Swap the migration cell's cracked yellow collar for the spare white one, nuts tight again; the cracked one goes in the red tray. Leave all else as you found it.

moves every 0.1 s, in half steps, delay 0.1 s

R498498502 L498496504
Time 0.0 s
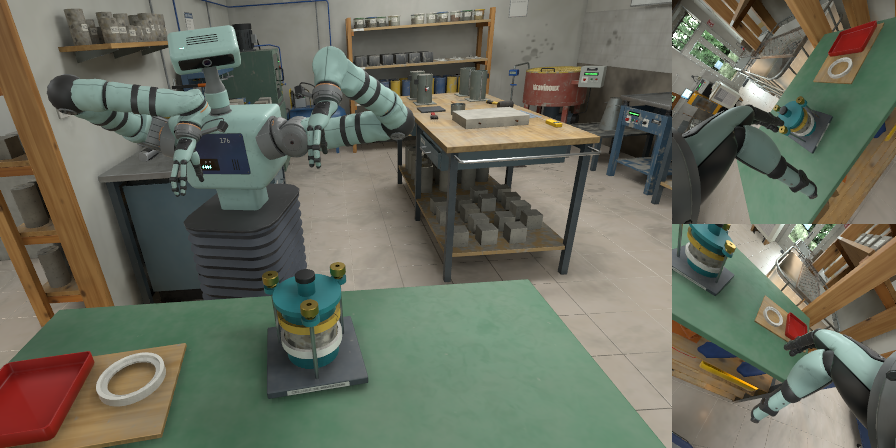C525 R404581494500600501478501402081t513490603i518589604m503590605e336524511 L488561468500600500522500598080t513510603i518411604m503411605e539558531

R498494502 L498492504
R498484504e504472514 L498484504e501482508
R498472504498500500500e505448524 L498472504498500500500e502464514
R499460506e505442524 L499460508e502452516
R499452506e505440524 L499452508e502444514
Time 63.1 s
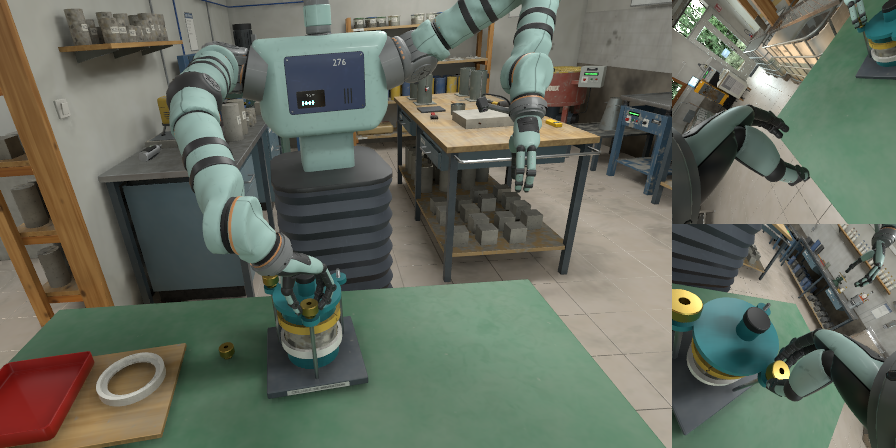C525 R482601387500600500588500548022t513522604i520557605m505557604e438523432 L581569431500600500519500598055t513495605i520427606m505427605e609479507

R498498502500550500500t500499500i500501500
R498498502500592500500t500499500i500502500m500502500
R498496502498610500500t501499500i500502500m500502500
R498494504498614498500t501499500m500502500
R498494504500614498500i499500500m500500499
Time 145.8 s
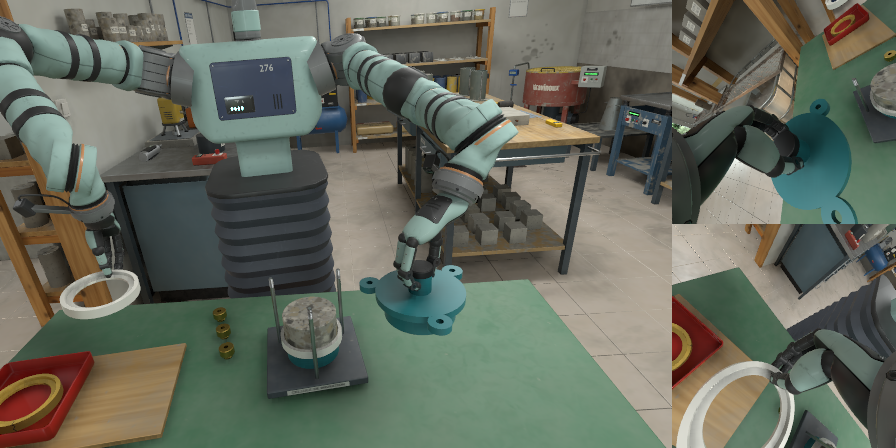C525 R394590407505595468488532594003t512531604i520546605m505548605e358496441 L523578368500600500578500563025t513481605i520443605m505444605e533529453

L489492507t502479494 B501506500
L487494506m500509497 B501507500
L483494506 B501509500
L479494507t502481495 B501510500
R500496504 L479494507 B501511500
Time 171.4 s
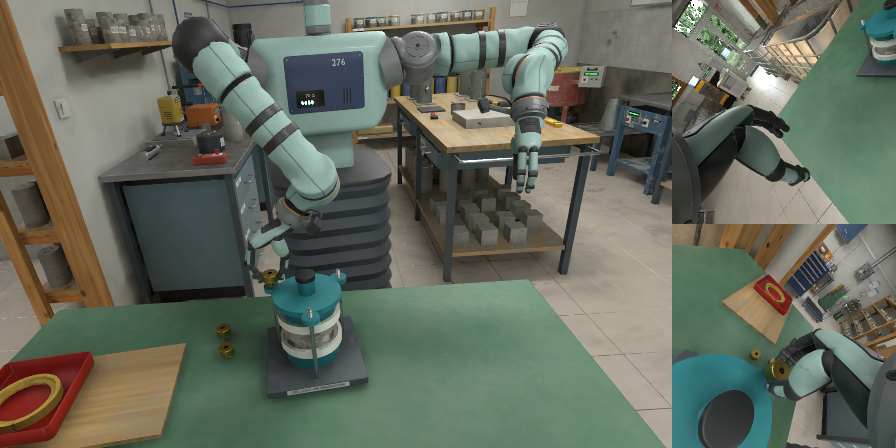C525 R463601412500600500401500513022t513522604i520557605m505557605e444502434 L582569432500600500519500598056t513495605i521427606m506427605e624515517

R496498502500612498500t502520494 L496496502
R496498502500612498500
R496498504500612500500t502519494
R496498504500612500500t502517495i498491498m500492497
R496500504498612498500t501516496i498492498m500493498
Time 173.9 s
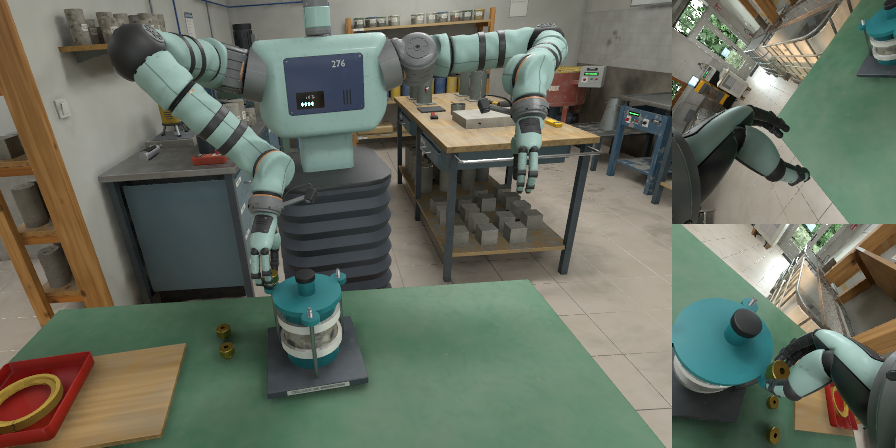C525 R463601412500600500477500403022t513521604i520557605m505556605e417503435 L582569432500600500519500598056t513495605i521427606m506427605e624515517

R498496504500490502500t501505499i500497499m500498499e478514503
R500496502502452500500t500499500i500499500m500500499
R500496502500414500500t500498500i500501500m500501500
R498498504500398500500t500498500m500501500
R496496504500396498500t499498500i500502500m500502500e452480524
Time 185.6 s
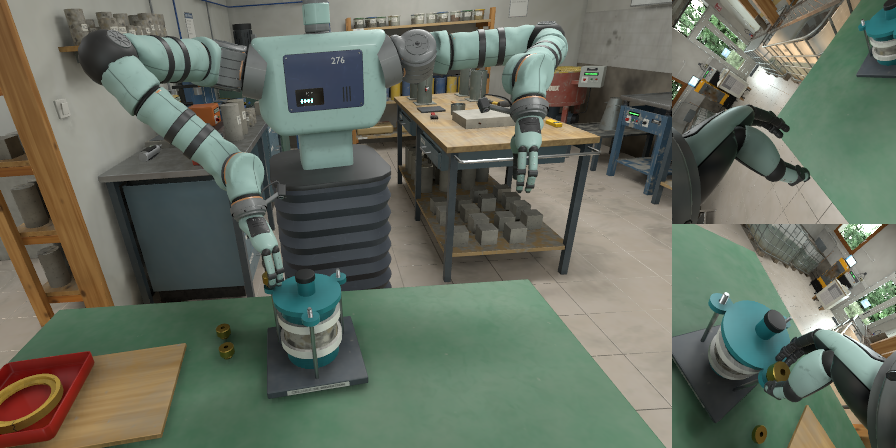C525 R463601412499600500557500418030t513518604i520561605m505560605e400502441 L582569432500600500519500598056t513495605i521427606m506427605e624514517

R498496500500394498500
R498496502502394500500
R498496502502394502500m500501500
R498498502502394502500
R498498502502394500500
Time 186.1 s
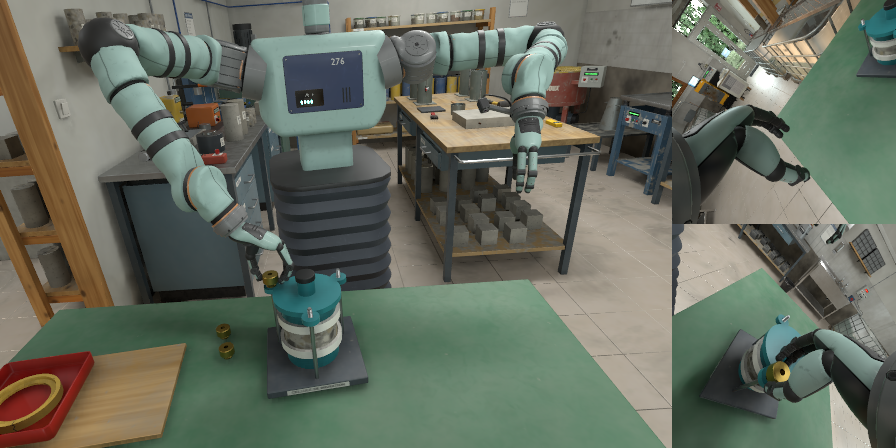C525 R463601412500600499600500495030t513518604i520561605m505560605e405500439 L582569431500600500519500598056t513495605i521427606m506427605e624514517

R498496502502396500500e546538480
R496496500500396502500
R496498500500396502500
R500496502500396502500e575530483 Le500498498
R500498502500396502500
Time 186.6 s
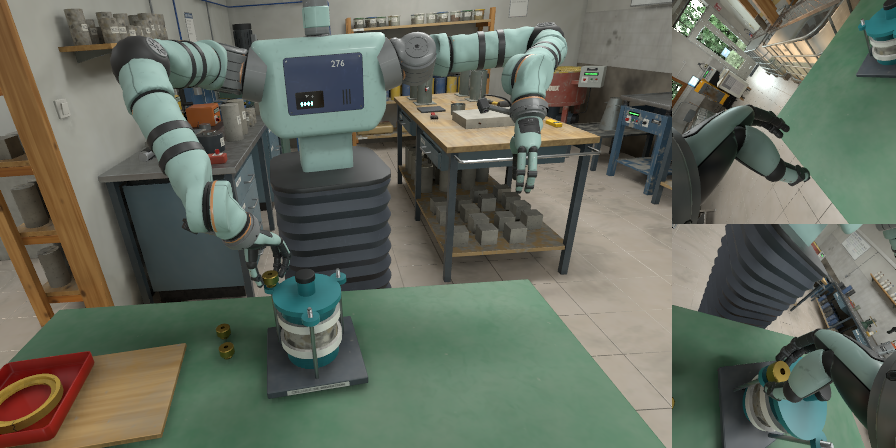C525 R463601412501600500549500587031t513517604i520561605m505561605e423510433 L582569431500600500519500598056t513495605i521427606m506427605e624514517

R500498502500394502500e576518495
R500496502500394502500
R500496502500396502500
R498498504500402502500e545496503 Le500504496
R498496502500438502500
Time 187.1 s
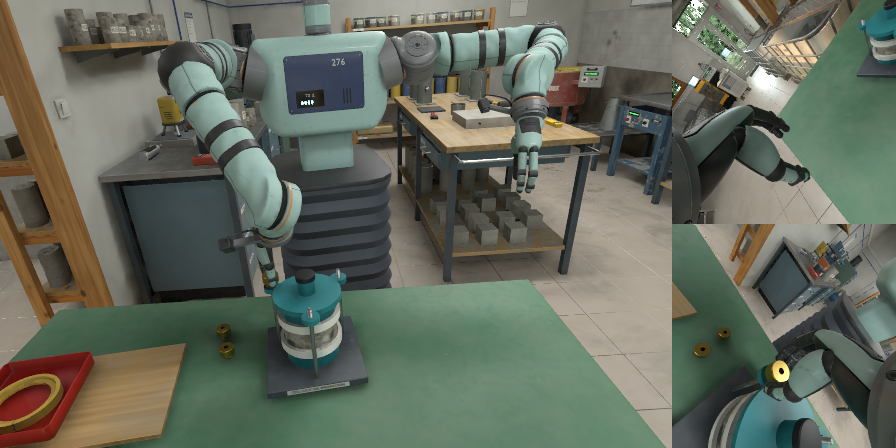C525 R463601412501600500454500589031t513517604i520561605m505561605e439510433 L582569432500600500519500598056t513495605i521427606m506427605e624514517

hold
hold
hold
Rt500503500i500498500m500498500
R498498502498502500500t500505500i500495500m500496500
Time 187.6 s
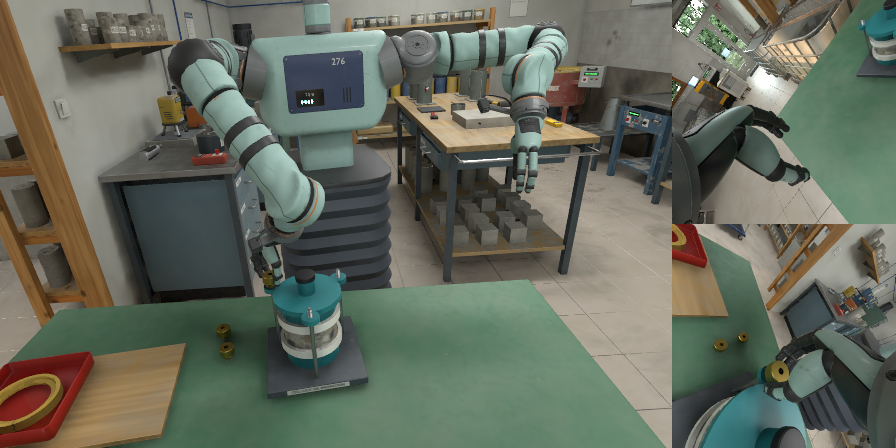C525 R463601412500600501439500579031t513517604i520561605m505561605e441510433 L582569431500600500519500598056t513495605i521427606m506427605e624514517

R498498502500506500500
R498498504500518498500t500501500i499500500m500501500
R496498504498556498500t501512497i499496499m500496499
R496498502500596500500t502524492i498489497m499490496
R496500502500612500500t504532487i498484495m499486495
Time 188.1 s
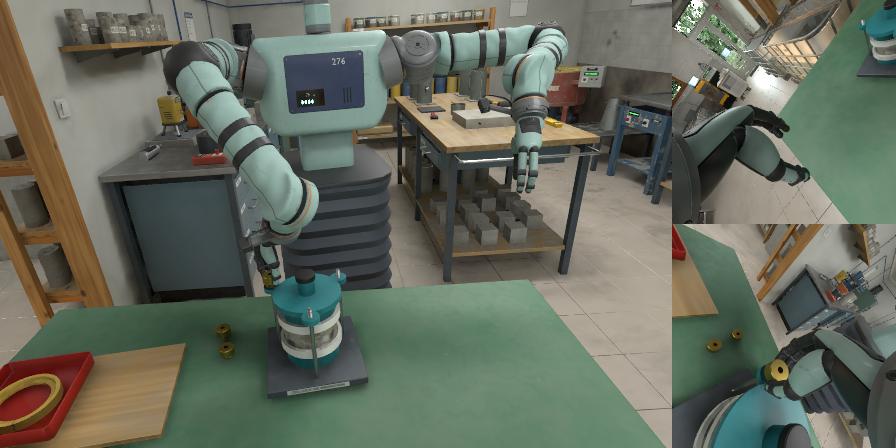C525 R463601412500600499467501594024t512521604i520558605m505557604e434513433 L583569432500600500519500598056t513495605i521427606m506427605e624514517

R495498505500614498500
R495498505500616498500t506530487i498483494m500487495
R495498507500616498500t506529488i498484495m500488496
R497498506500616498500t506525491i499487497m500490497
R497498506500616498500t506522492i499489497m500492497e413482530
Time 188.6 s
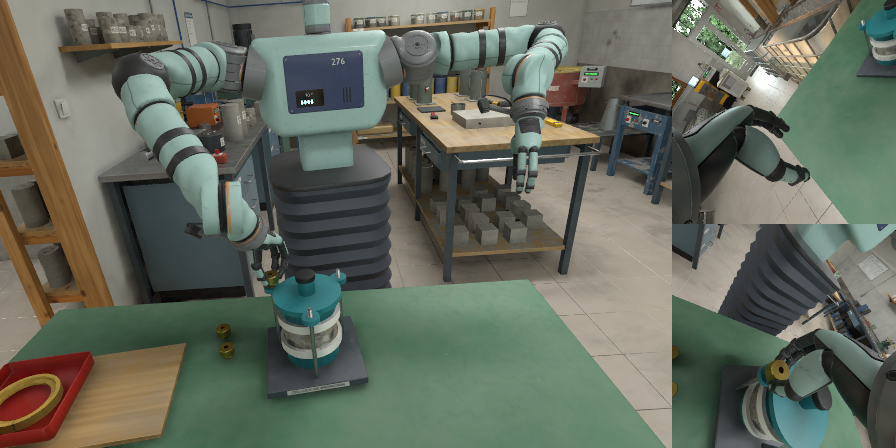C525 R463601411499600499560501580021t510522604i520557605m505556604e413514435 L582569431500600500519500598056t513495605i521427606m506427605e624514517

R497498506500616498500t507518495i499491498m500494498
R497500506500616498500t507513497i499494499m500496499
R501498506500616498500t507510498i499495499m500497499
R503498508500614496500t506508499i499496499m500498500
R503498508500614496500t505508499m500499500e573436483
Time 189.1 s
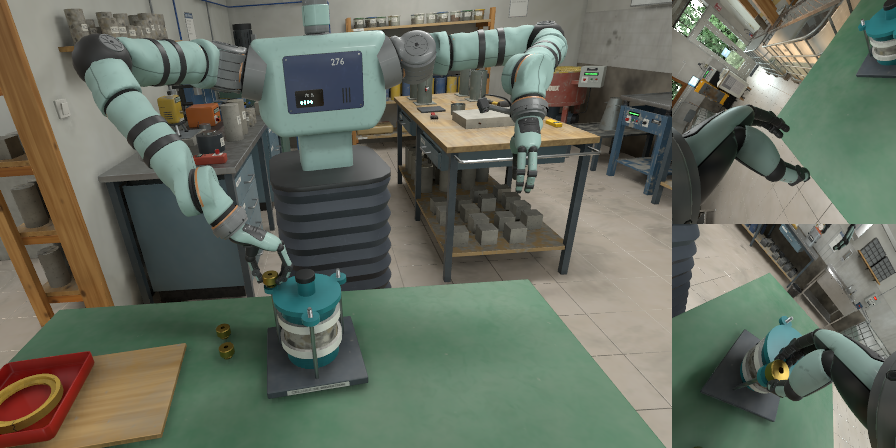C525 R463601411499600500598501481023t511521604i520557605m505556605e399504441 L582569432500600500519500598056t513495605i521427606m506427605e624514517

R500496504500616498500t506509498e561468485
R500498502498616502500t506511497e525512489
R500498504498614504500t505512497e501550488
R498500504500614504500t505516496i499496499m500497499e504570485
R498498504500606502500t504519495i499492498m500494498e524564483
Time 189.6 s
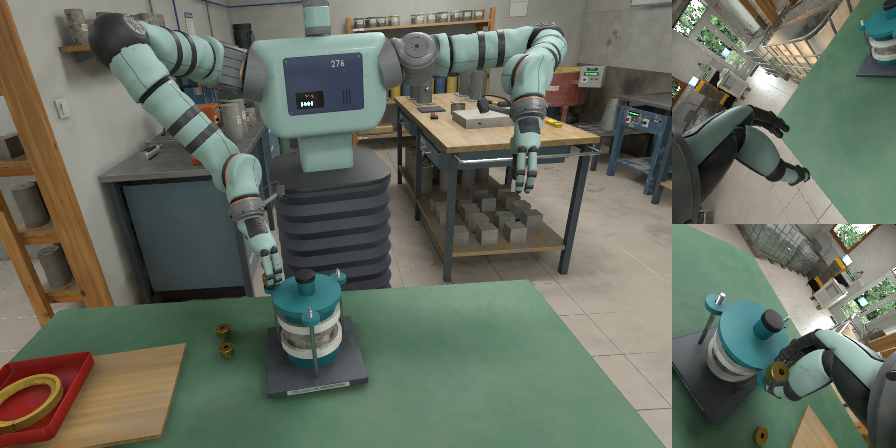C525 R463601412501600500527499404024t513520604i520556605m505556605e408501438 L582569432500600500519500598056t513495605i521427606m506427605e624515517

R500500504500566502500t504521494i499490497m500492497
R500498504500522502500t502521494i499489497m500491497
Rt502520494m500492497
Rt503519494
Rt502513496i499493498m500494498
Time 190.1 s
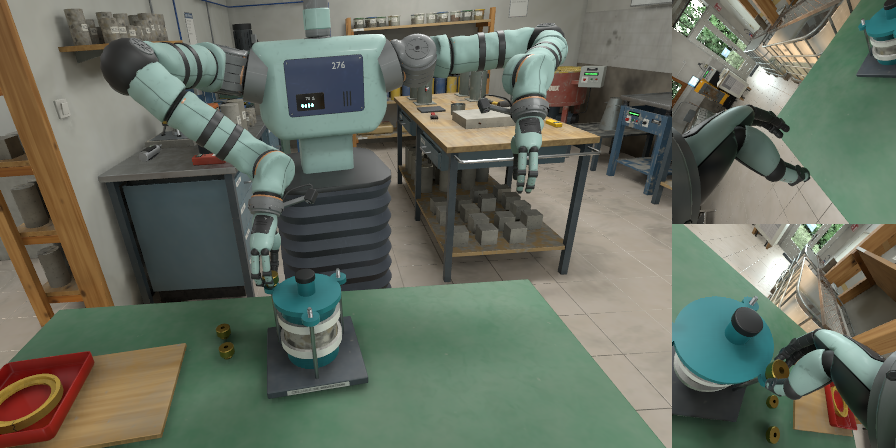C525 R463601412500600500477500403022t513522604i520557605m505557605e412508436 L582569431500600500519500598056t513495605i521427606m506427605e624515517

R500498502t501504499i499497499m500498499
Rt500499500i500501500m500501500
Rt500499500i500501500m500501500
Rt500499500i500502500m500502500
Rt500498500i500502500m500502500
Rt500494500i500505500m500506500
Rt500489500i500510500m500512500
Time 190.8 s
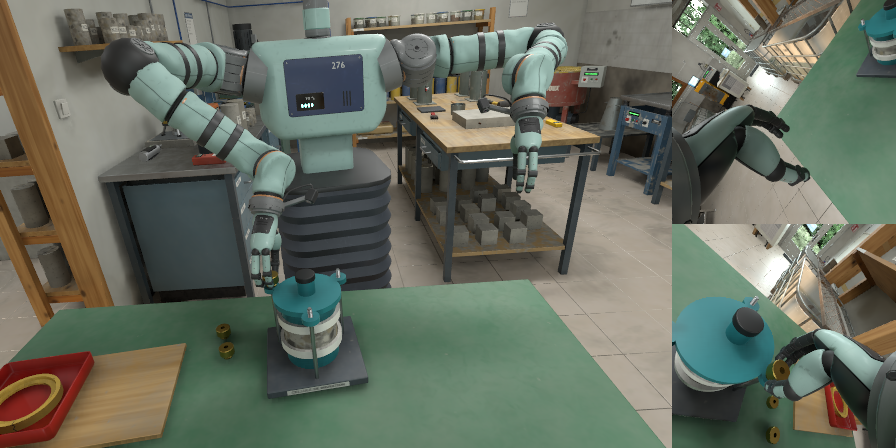C525 R463601412500600500477500403030t513518604i520561605m505561605e412508436 L582569432500600500519500598056t513495605i521427606m506427605e624515517

Rt500491500i500508500m500509500
hold
Rm501500500
hold
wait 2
R498494502
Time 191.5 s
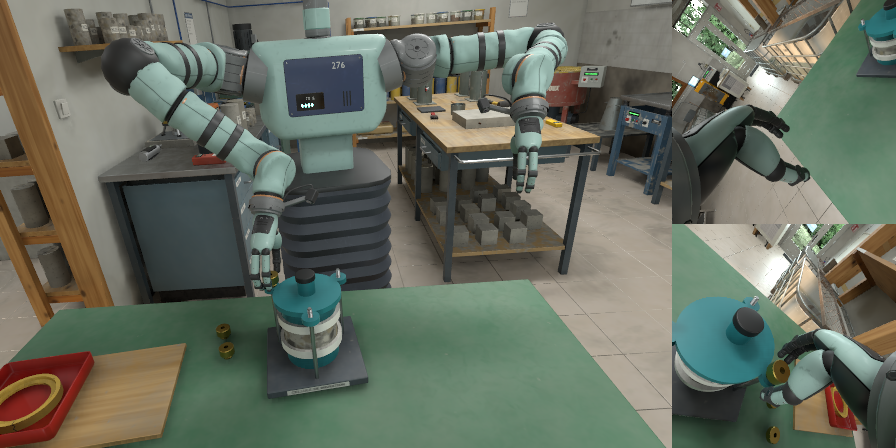C525 R463601412500600500477500403047t513509604i520569605m506569605e412508436 L582569432500600500519500598056t513495605i521427606m506427605e624515517

R498478502500498500500
R494464503500490500500
R479464509500464500500
R460470517500436500500
R442480523500416498500e392472561
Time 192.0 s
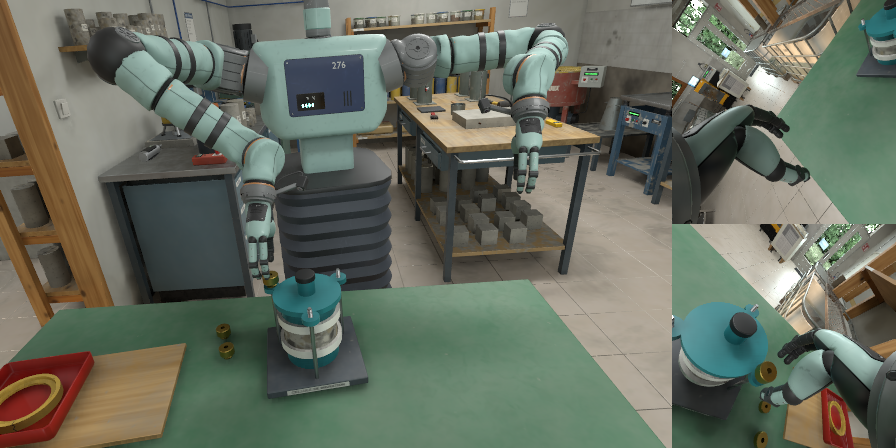C525 R459594413499600500504500400047t513509605i520569605m506569605e400503441 L583569431500600500519500598056t513495605i521427606m506427605e624515517

R431490528502404498500
R427500531502400500500
R431510528500400500500
R439526525500398498500
R448540520502400500500
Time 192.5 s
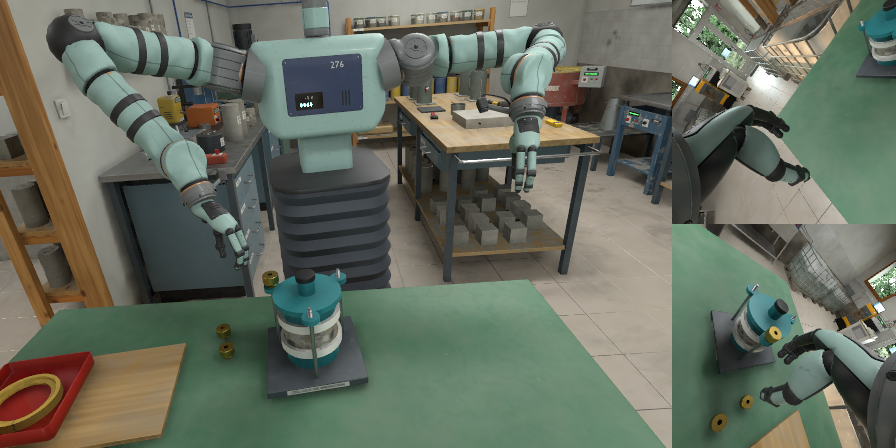C525 R441596421500600499584499445047t513509605i520569605m506569605e381496456 L582569432500600500519500598056t513495605i521427606m506427605e624515517

R457554515502400502500e525526469
R469562512502398500500e524554463
R475568513502398502500e526576461
R479570511502400502500e530584462
R481570508502404502500e547582458 Le500502498
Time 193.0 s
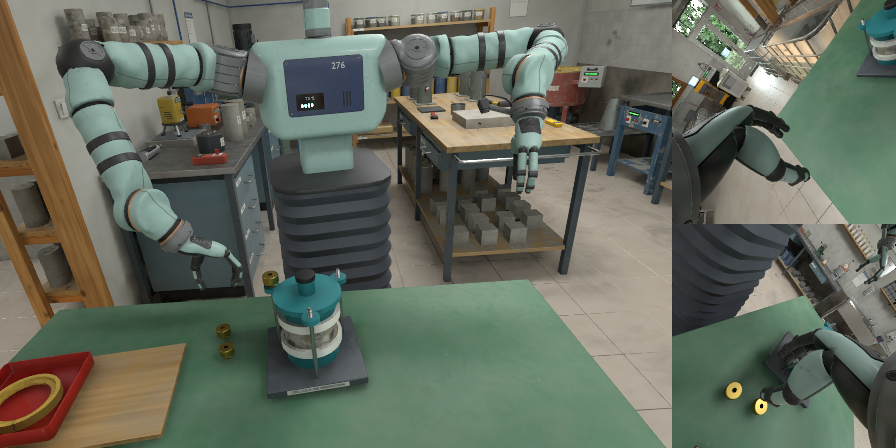C525 R433614423500600500592500538047t513509605i520569605m506569605e388512447 L582569431500600500519500598056t513495605i521427606m506427605e624515517

R487566508500412502500
R496554504500434500500
R500544502500460500500
R500536502498480502500
R498528502
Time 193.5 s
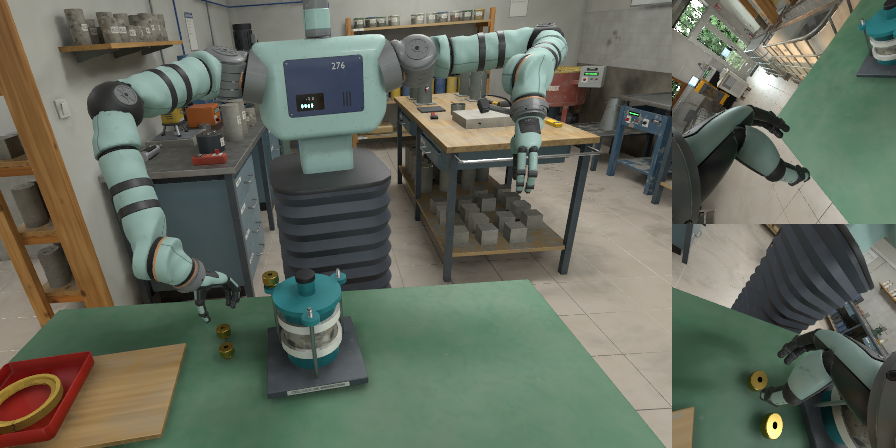C525 R431629424500600500560499580047t513509605i520569605m506569605e400527440 L582569431500600500519500598056t513495605i521427606m506427605e624515517

R498516502
R498506502
hold
R500498502
hold
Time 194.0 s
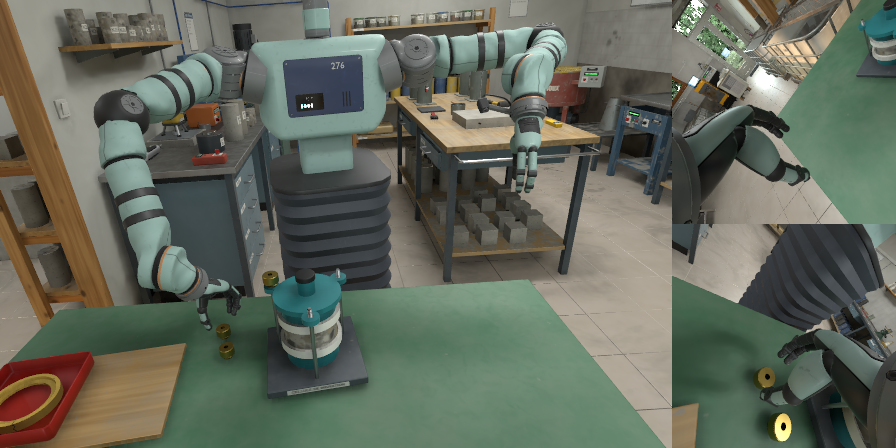C525 R431632424500600500560500580047t513509605i520569605m506569605e401529440 L582569432500600500519500598056t513495605i521427606m506427605e624515517

hold
hold
R498516502t499503500i500497500m500497500
R498532502t499509500i500491500m500492500
R498532502t500512500i500488500m500488500
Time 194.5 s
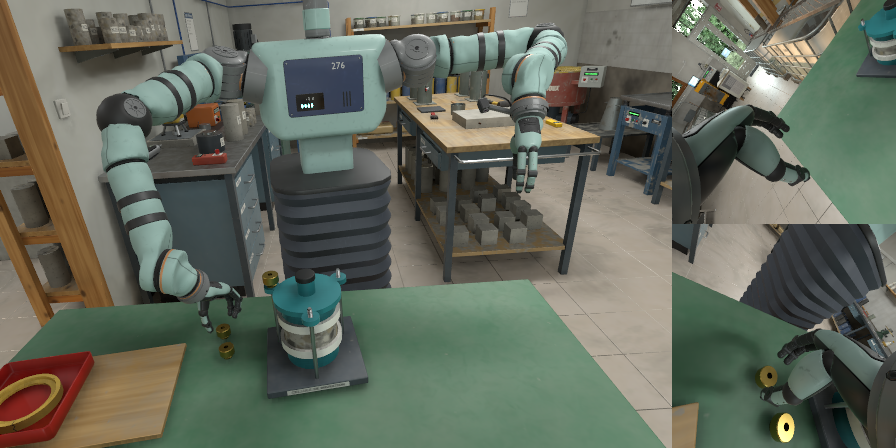C525 R431635424500600500560500580044t513511605i520567605m506567605e401530440 L582569432500600500519500598056t513495605i521427606m506427605e624515517

R498524502t501512498i499495499m499495499
R500514500t501500500i500499500m500499500
R500506502t500499500i500499500m500499500
Rt501517495i499489498m500490497
Rt503534486i498481494m499482493
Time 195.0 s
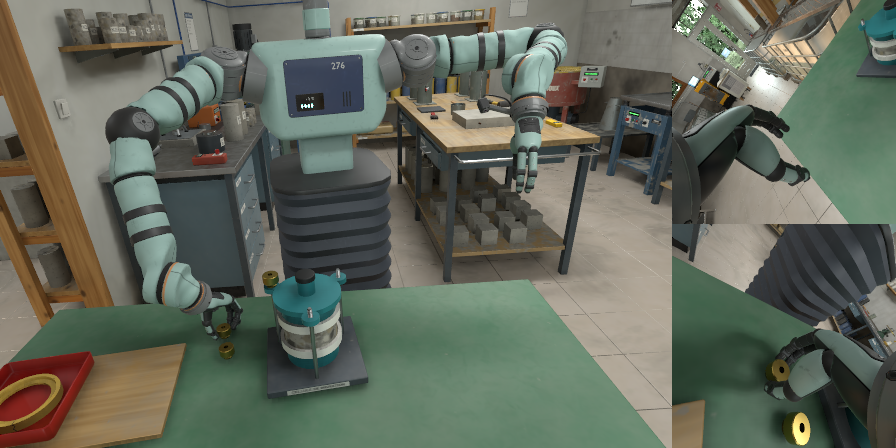C525 R431640424500600500560500580024t513521604i520558605m505558605e403536441 L582569432500600500519500598056t513495605i521427606m506427605e624515517

Rt505541478i497477491m499480490
Rt505537481i497479492m499482491
Rt504534484i497480493m499482492
Rt503529488i497483495m499485494
Rt502522492i497487496m500488496
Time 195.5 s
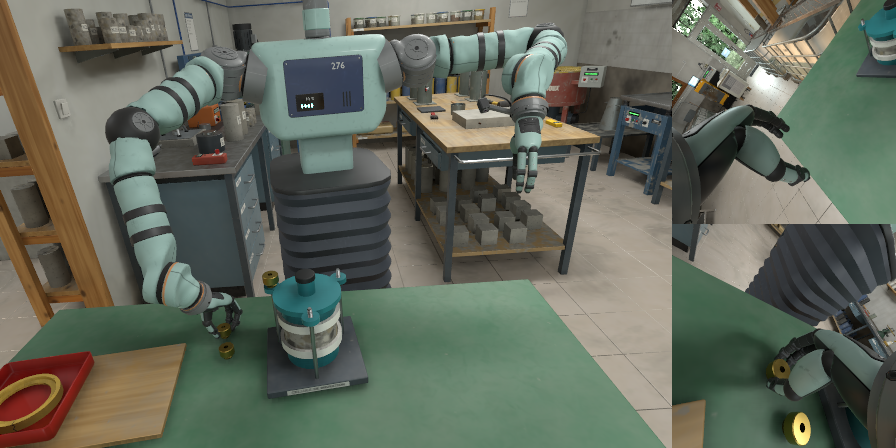C525 R431640424500600500560500580021t513523604i521557605m504556604e403536441 L582569431500600500519500598056t513495605i521427606m506427605e624515517

Rt501516495i498490498m501492498
R500496500t501511497i499493498m501494498
Rt501508498i499494499m500496499
R500498502t500505499i499496499m500497499
Rt500504499i499497499m500498499
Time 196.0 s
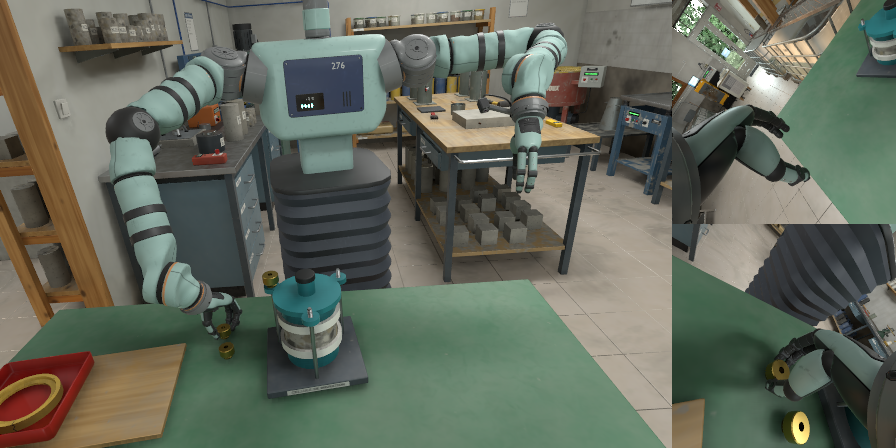C525 R431640424500600500560500580023t513521604i520557605m505557605e403536441 L582569432500600500519500598056t513495605i521427606m506427605e624515517

Rt500506499i499496499
Rt501511498i499494499m500496499
R500480502t502518495i499491498m500493498
R500450502t502521493i498489497m500491497
R502418500500502500500t502520494i498488497m500490497
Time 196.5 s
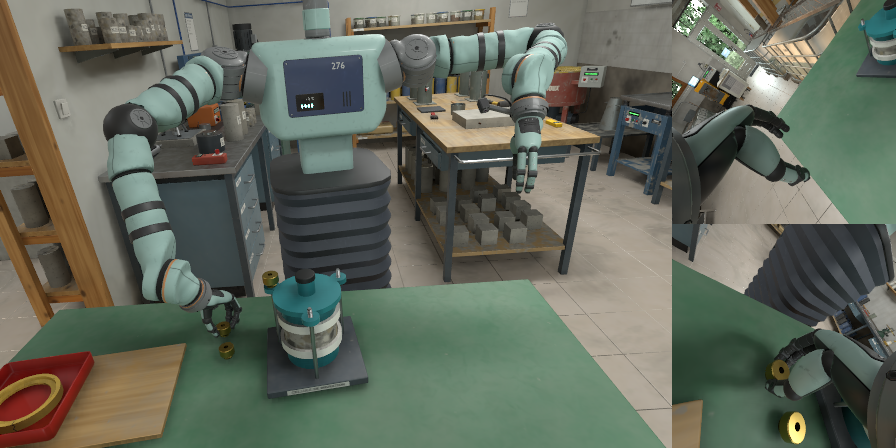C525 R431637424500600500560500580023t513522604i520557605m505556605e403535441 L582569431500600500519500598056t513495605i521427606m506427605e624515517

R508390497500506500500t501517495i498489497m500491497
R516374498502510500500t501515496i499491497m500492497
R520370496502514500500t500512497i499493498m500494498e468414520
R529372489502518500500t500509498i499494499m500496499
R540380479502520498500t500507499i499495499m500497499
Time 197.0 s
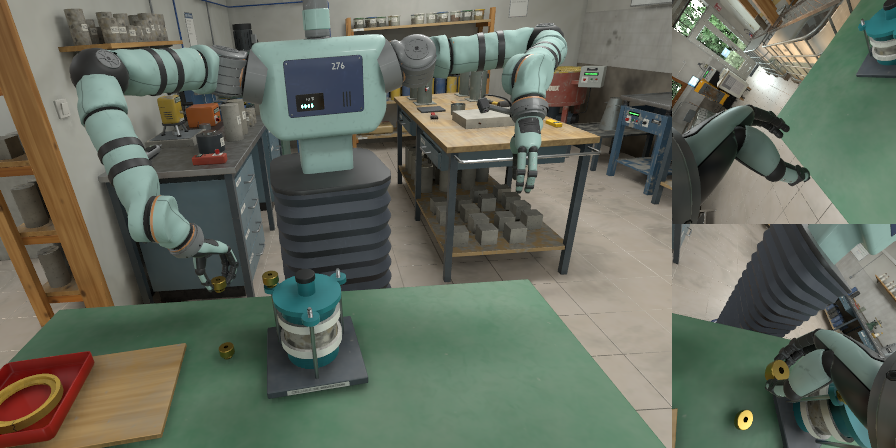C525 R436603422499600499568501573023t513521604i521557605m506556605e393507444 L582569432500600500519500598056t513495605i521427606m506427605e624515517

R560406461502520498500t500506499i499496499
R584446440502520500500t500505499m500498499
R598476426500520500500t500505499i499497499
R603490421500520500500t501504499m500499500
R603496421500520500500t501507498m500498499
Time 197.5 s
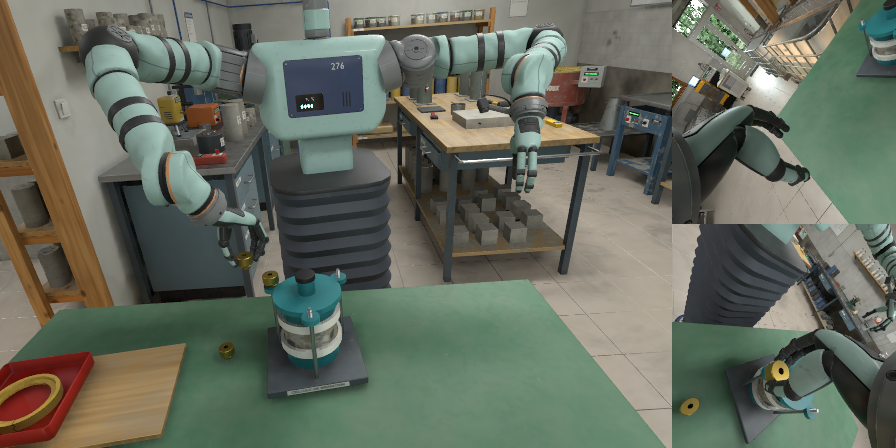C525 R459589405499600500581500559024t513520605i520557605m506556605e408505438 L582569431500600500519500598056t513495605i521427606m506427605e624515517

R600496426498520498500t501510498i499495499m500496499
R589498435498516498500t501514497i499493499m500494498
R574500445498512498500t501518495i499491497m499492497
R554508461496508498500t501517495i499490497
R526520481t501514497i499492498m500494498
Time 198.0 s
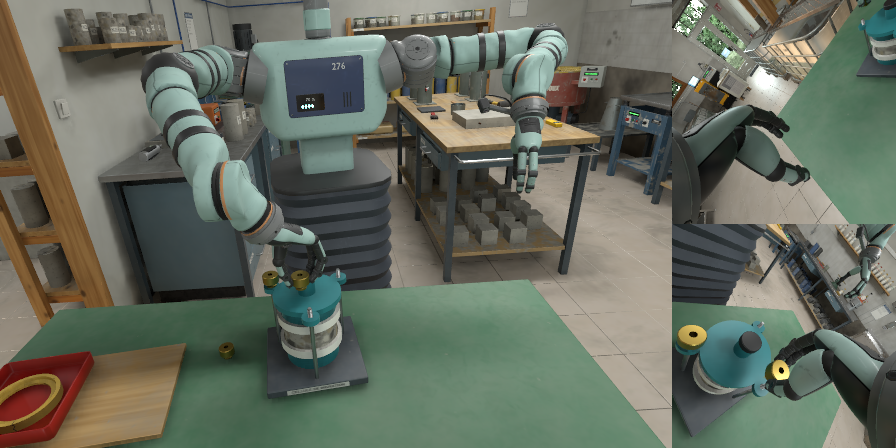C525 R482590388500600501588500548022t513521604i521556605m505556605e432517432 L582569432500600500519500598056t513495605i521427606m506427605e624515518

R507522493t501512497i499493498
R500510498t501511497
R496502502t501510498i498494499m500496499
Rt501509498i498495499
Rt501508498m500497499
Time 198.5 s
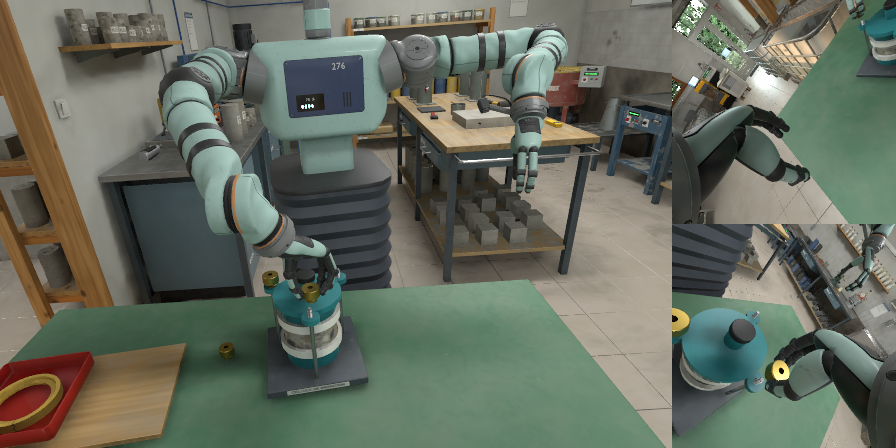C525 R484594387500600500588500548023t513521604i520557605m505556605e435521433 L582569432500600500519500598056t513495605i521427606m506427605e624515518

Rt501507499i499495499
Ri500496499m500497499
hold
hold
Rt500506498i499496499m500498499
hold
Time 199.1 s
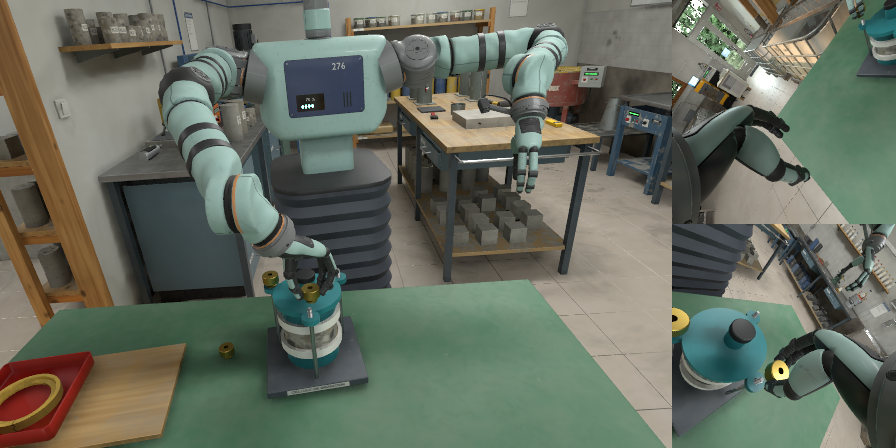C525 R484593387500600500588500548024t513520605i520557605m505556605e435521433 L582569431500600500519500598056t513495605i521427606m506427605e624515518

R496496504t500505499i499497499
Rt500509498i499495499m500497499
Rt501514497i499493498m500494498
Rt502520494i499490497m500492497
hold
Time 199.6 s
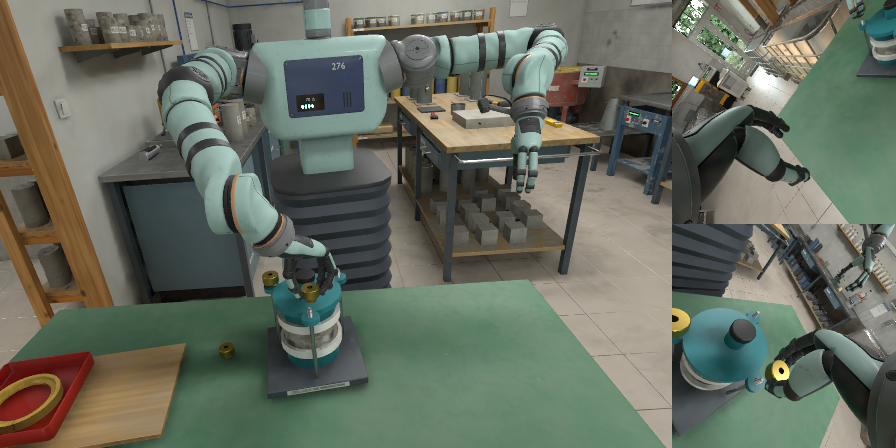C525 R483593387500600500588500548023t513521604i520557605m505556605e434520433 L582569432500600500519500598056t513495605i521427606m506427605e624515518

Rt501516496i498491498
Rt501515496m500493498
Rt501514497i498492498m500494498
Rt501511497i499493498m500495498
Rt500509498i499495499m500496499
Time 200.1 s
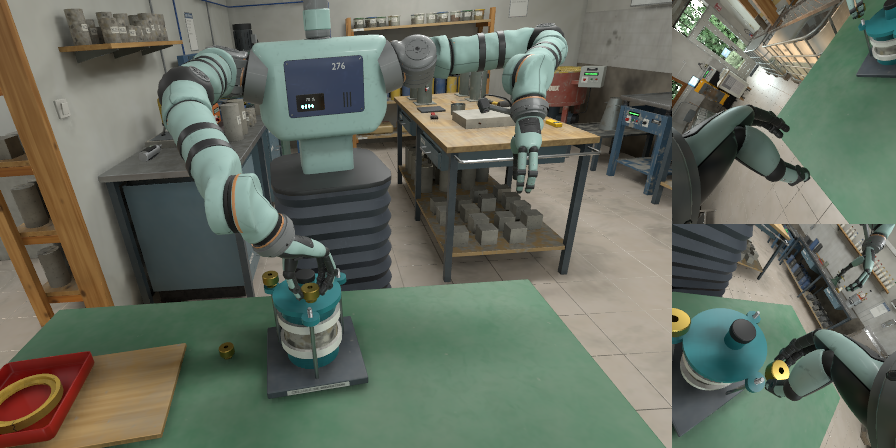C525 R483593387500600500588500548023t513521604i520557605m506556605e434520433 L582569432500600500519500598056t513495605i521427606m506427605e624515518

Rt500507499m500497499
Rt500507499i499496499
R496498502t500506499m500498499
R492504503t500506499i500497499
R488510501t500505499
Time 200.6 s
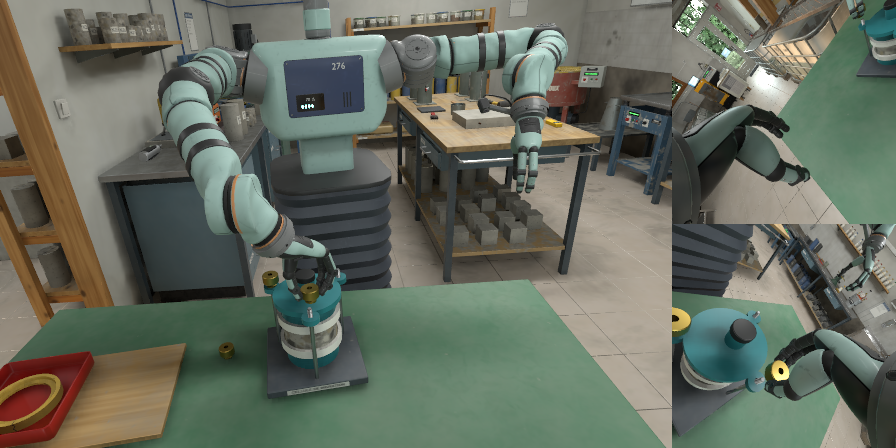C525 R483594387500600500588500548024t513520605i520557605m506556605e434521433 L582569432500600500519500598056t513495605i521427606m506427605e624515518

R490510501t501506499
R496510502t501508498i499496499
R500508504t501509498m500497499
R502506504i499495499
R500504502t501511498i499494499m500495499e519512504
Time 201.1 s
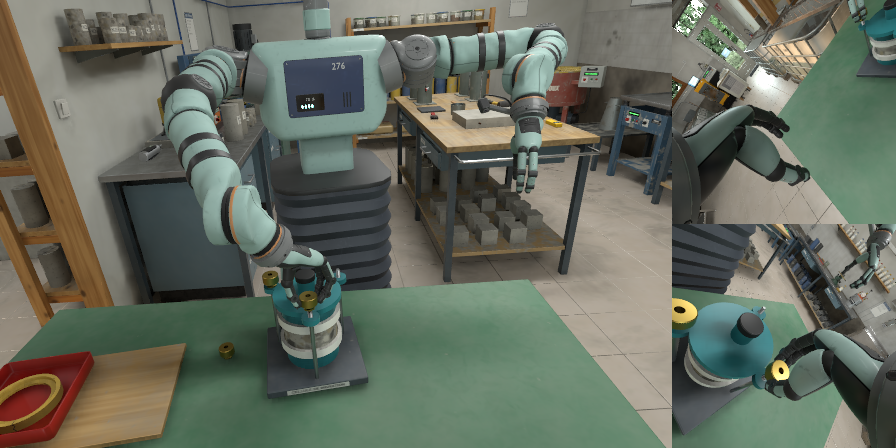C525 R483598387500600500588500547024t513521604i520557605m506556605e435524433 L582569431500600500519500598056t513495605i521427606m506427605e624515518

R498502502t501512497
hold
R496502504t500509498
Rt500507499i499495499m500497499
Rt500505499i499496499
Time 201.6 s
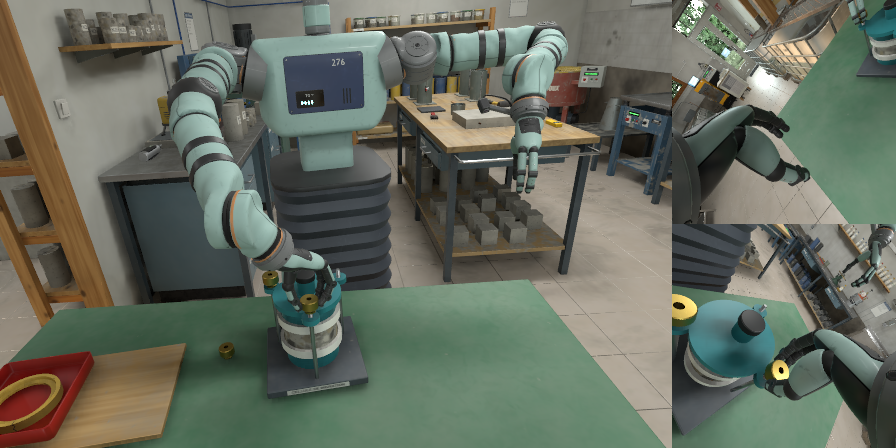C525 R483599386500600500588500548023t513521605i520557606m506556606e437525433 L582569432500600500519500598056t513495605i521427606m506427605e624514517

R498496504t500504499i499497499m500498499
R498500504t500503499m500499499
R496504504i500498499
R496506504t500507499i500497500m500498500
R496506502t501511498i499495499m500496499
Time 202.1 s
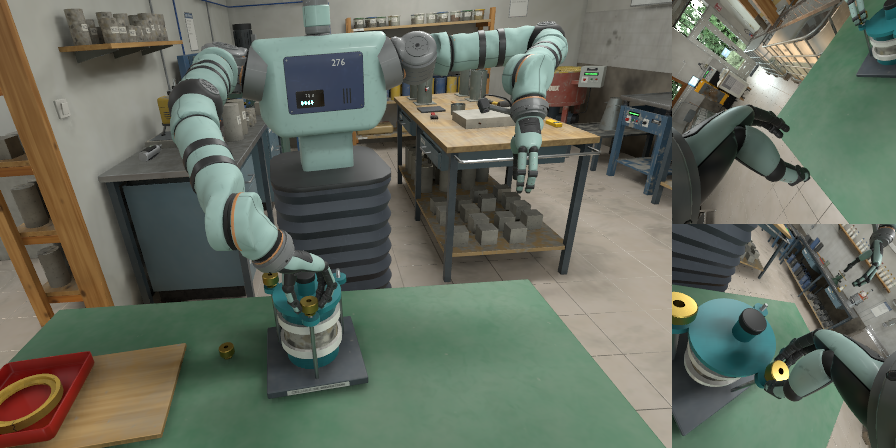C525 R483600387500600500588500548025t513520604i520557605m506556605e437526434 L582569432500600500519500598056t513495605i521427606m506427605e624514517

R496502502500508500500t501517496i499491498m500493498
R496500504500522500500
R496500504500556500500t501514497i499493498m500495498
R496500504498592500500t502510498i498495499m500496499
R498498504498610498500t502508498i498497499m500497499
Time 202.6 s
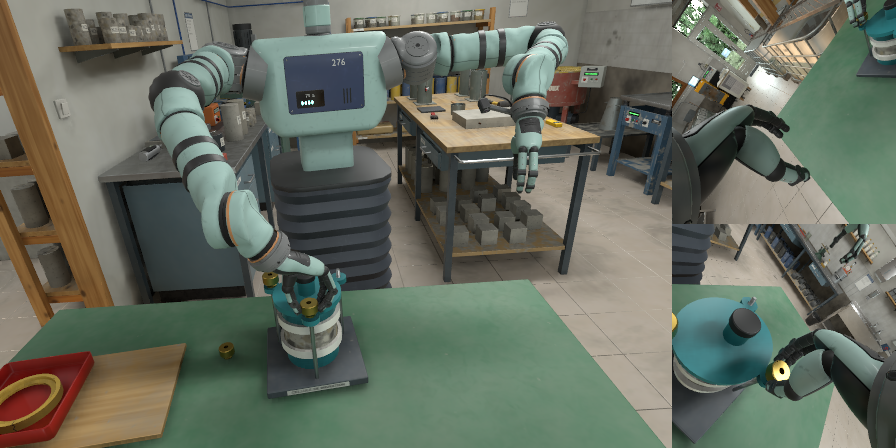C525 R482601387499600499600501507023t512520605i521556605m506556605e425518433 L582569432500600500519500598056t513495605i521427606m506427605e624514517

R498498504500612498500t503506499m500498500
R500500504502612498500t503505499i500498499
R502498504500610498500t503507499
R500496504498606500500t504510498i500496499m500496498e618436512
R498496500498604500500t504514497i499495499m499494498e607462518
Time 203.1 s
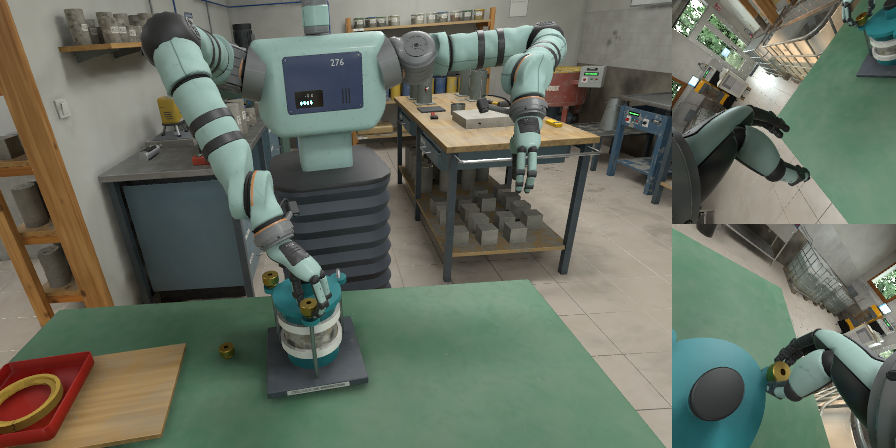C525 R483601387501600501564500423024t511519605i520556605m506557606e433500434 L582569431500600500519500598056t513495605i521427606m506427605e624514517

R498496500498606502500t504515497i499495499e593486517
R498494500496610502500t504515496e566508510
R498496502498612502500t503513497m500495498e526536497
R498498502500612502500t503511497i499496499m500496498e501562488
R498498502502612500500t502509498i499497499e517570492
